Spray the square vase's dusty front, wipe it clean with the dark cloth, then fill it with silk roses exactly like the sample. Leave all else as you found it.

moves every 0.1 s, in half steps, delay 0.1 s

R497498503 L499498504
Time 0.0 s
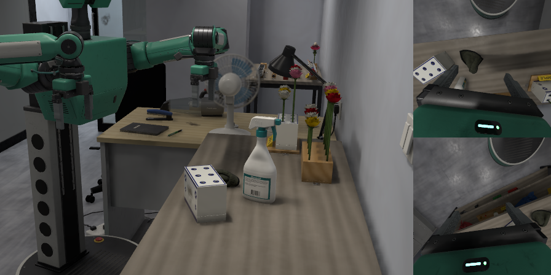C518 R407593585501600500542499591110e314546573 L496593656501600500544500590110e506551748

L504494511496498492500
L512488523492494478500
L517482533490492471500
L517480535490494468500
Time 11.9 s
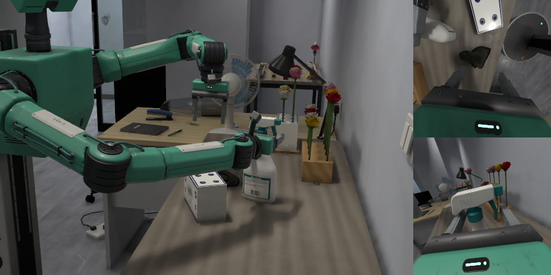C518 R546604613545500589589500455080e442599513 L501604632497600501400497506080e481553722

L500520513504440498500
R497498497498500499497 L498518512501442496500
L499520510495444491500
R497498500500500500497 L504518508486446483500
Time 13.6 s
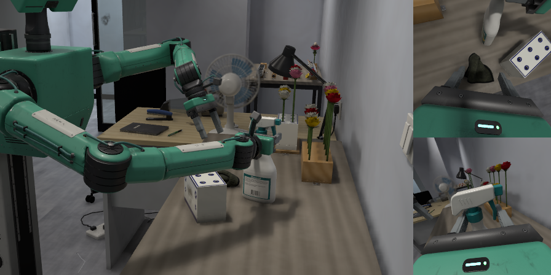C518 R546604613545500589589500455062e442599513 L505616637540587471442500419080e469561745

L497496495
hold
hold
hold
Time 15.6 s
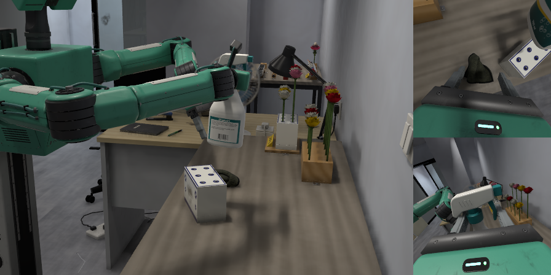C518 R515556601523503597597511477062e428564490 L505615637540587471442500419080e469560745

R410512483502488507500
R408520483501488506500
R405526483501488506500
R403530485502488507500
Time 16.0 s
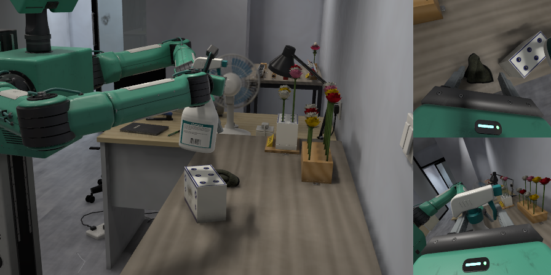C518 R495561597514504599598515485062e417566481 L505615637540587471442500419080e469561745

R403534485502488507500
R406536484502488507500e449522468
R412540484502486507500e453520472
R415544484502486507500e454522474
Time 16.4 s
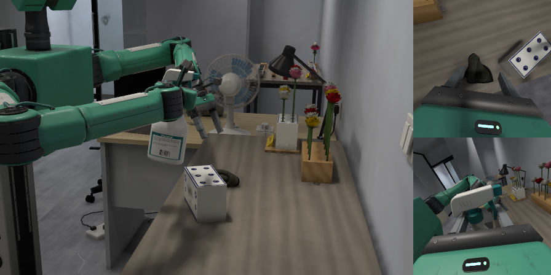C518 R475570593505503600598520495062e404571473 L505615636540587471442500419080e470560745

R420552483501488508500
R425554484499488507500
R428560484499488507500
R432564485501488508500
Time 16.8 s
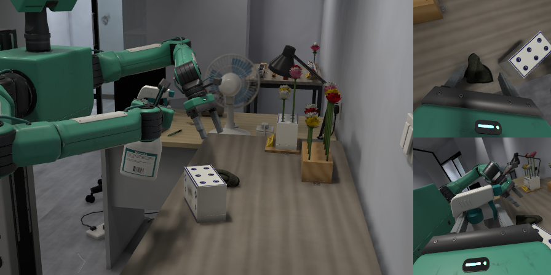C518 R459583589496503600597524503062e393577468 L505615636540587471442500419080e469561745

R438568484501488508500e468526492
R440572484502486507500e472524493
R446578484501488508500e478522495
R450582485501488508500
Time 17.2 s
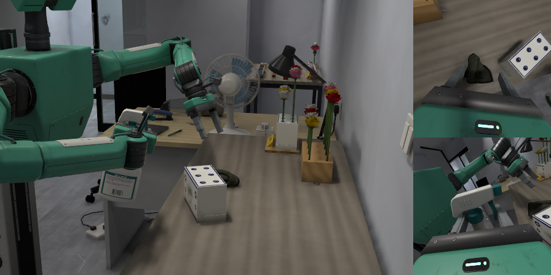C518 R446600585487502599595529512062e386582467 L505616636540587471442500419080e469561745

R453582484499488507500
R454584483499488507500
R454586483501488508500
R454584483501488508500e499526504
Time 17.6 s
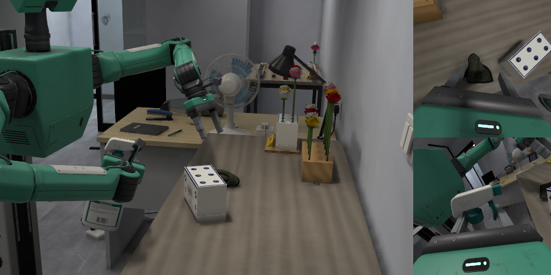C518 R437619580478500598592533520061e383590467 L505615636540587471442500419080e469561745

R453586484498486509500e506522505
R457578485499488507500e508522506
R474546491501494506500e506516505
Re503506503
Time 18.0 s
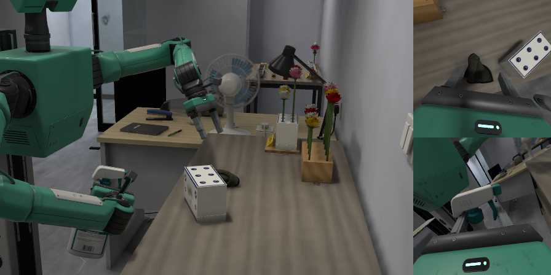C518 R429636577471499596589536528061e383594468 L505615636540587471442500419080e469561745

hold
hold
R499496502497500503500
hold
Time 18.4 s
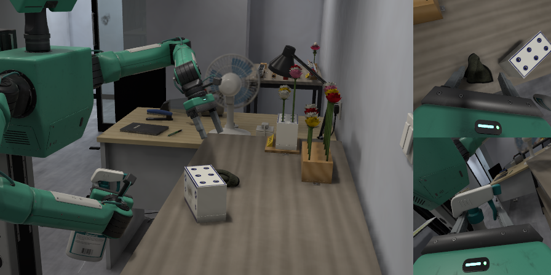C518 R429636577471499596589536527061e383594468 L505615636540587471442500419080e469561745

R499496502499500504490
R499496502499500504490
R499496502499500502490
R497496500499500502490
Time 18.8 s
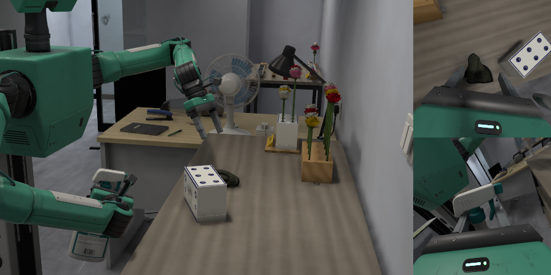C518 R429636577471499596589537527053e383594468 L505615636540587471442500419080e469561745

R497496500500500503490
R499496502500500503490
hold
hold
hold
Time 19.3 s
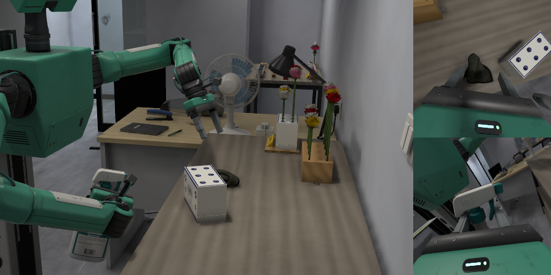C518 R429636577471499596589537527053e383594468 L505615636540587471442500419080e469561745

R498496496499500502509
R499496489
R502496486
R503496487499500502509
R503496487
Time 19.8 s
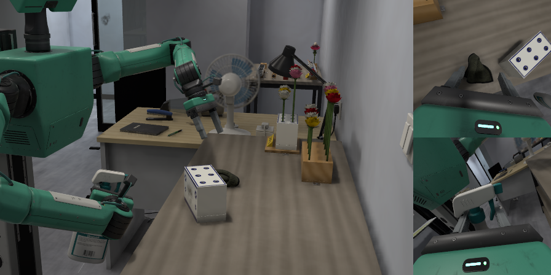C518 R430636574471500596589537527056e382594467 L505615636540587471442500419080e469561745

R502496488500500503509
R499496494
R498496499499500502509
hold
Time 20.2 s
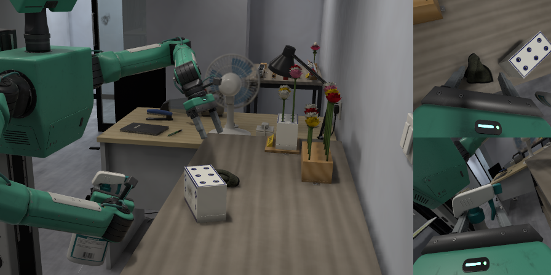C518 R430636572471499596589537527058e381593467 L505615636540587471442500419080e469561745

R499496502500500503509
hold
R499496502499500502490
hold
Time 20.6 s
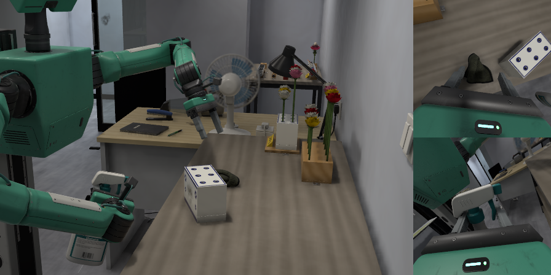C518 R430636572471499596589537527059e381593467 L505615636540587471442500419080e469561745

hold
R499494502500500503490
R499494502500500503490
R497496503499500502490
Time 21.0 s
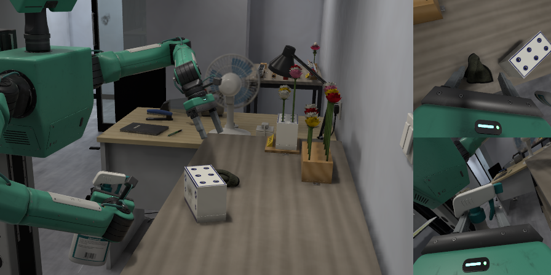C518 R430636572471499596589537527053e381593467 L505615636540587471442500419080e469561745

hold
R497496500
hold
hold
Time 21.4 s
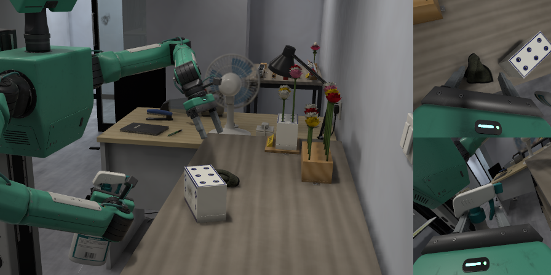C518 R430636572471499596589537527053e381593467 L505615636540587471442500419080e469561745

R499496502
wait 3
R521458512500504500508
R546422523500510497500
R555408528497512495500e518472500
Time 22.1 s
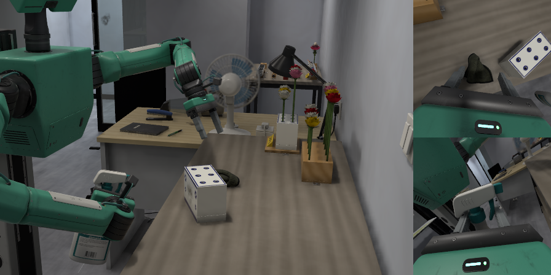C518 R434630574473499596590536525054e382591467 L505615636540587471442500419080e469561745

R552410528498512496500e521468499
R551410527500514497500e520472501
R553410524500514497500e522476502
R553410524498512496500e527474505 L497498500
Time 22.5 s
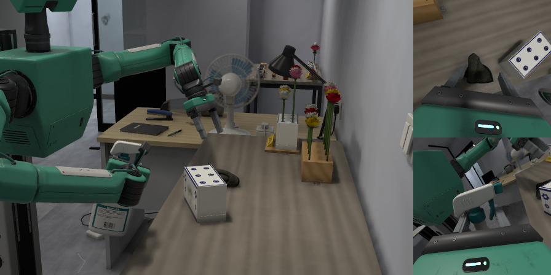C518 R446611580483501598593532516054e387585467 L505615636540587471442500419080e469561745

R552410525499512494508e529474506
R554408526499514494500e530474507
R552410525498514496500e534472510
R555414525498512496500e538470511
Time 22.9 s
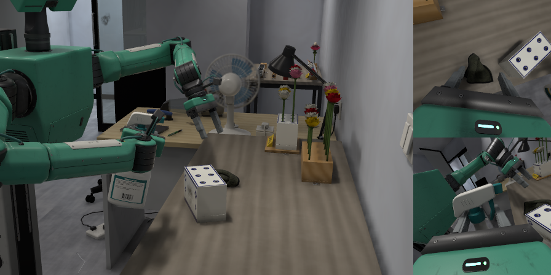C518 R458592585492503600596528507055e393579469 L505615636540587471442500419080e470561744

R560420524499512494500e545464514
R563426524499512494500e547468518 Le501500498
R568430525499514494500e549474523
R570436525501514496500e552474525
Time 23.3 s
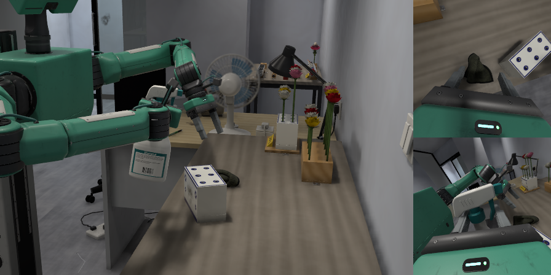C518 R471575591501504600597523498055e403572472 L505615636540587471442500419080e469560744

R576444524500514497500e555472530 Le503506497
R582450524498514496508e557472535
R585456526499512494500e559478539
R590458526499512494508e561478543
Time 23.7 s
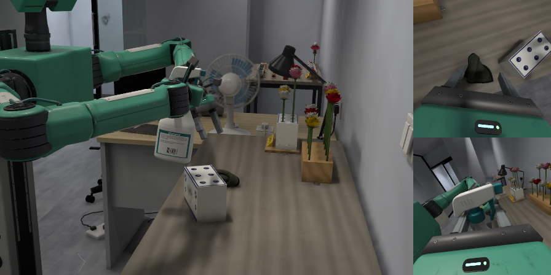C518 R492562598512503599597519488055e415566480 L505615636540587471442500419080e469561745

R592468524499514494500e560480547
R592474524499514494500e558488549 Le501498498
R589482525498514496500e557494550
R583496522499514494500e551502548
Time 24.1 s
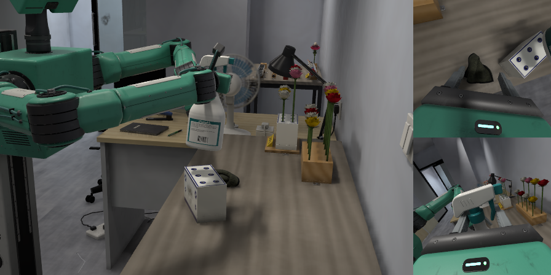C518 R510557603520503598597515480056e428563490 L505615636540587471442500419080e469561744

R577512520499514494500e545510546
R570528516498512496500e542524543
R562540516498512496500e538534539
R555558515499514494500e530544536
